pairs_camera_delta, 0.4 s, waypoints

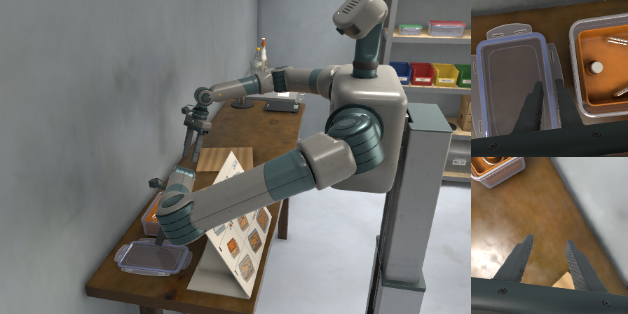R -191 -3 1767, -25 94 23, -62 -34 71, 56. L -254 278 1426, -34 81 47, 17 -44 88, 22. Base. Camera 907, -2 -90 -44

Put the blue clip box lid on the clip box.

R: position x=+0 y=+0 z=+0 grip=-1 | L: position x=+0 y=+9 z=+4 rotation rx=+0.0 ry=-0.2 rz=+0.3 | base forward=+0 left=+0 turn_left=+0.0
